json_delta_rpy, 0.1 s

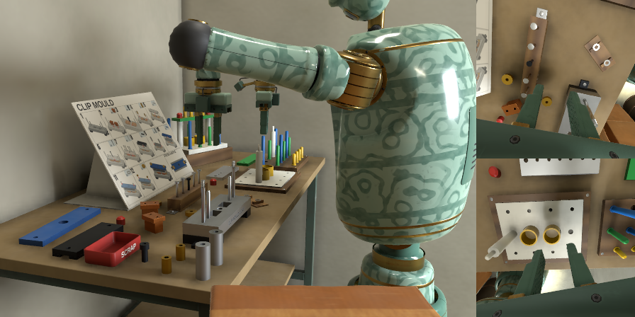R 453 -166 978, 0 0 -100, 35 -94 0, 32. L 461 157 991, 1 0 -100, -99 -17 -1, 34. Base. Camera -177 1209 1198, 45 -87 -20, -88 -47 1

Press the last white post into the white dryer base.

{"right": {"position": {"x": 6.6, "y": -22.7, "z": 0.5}}}
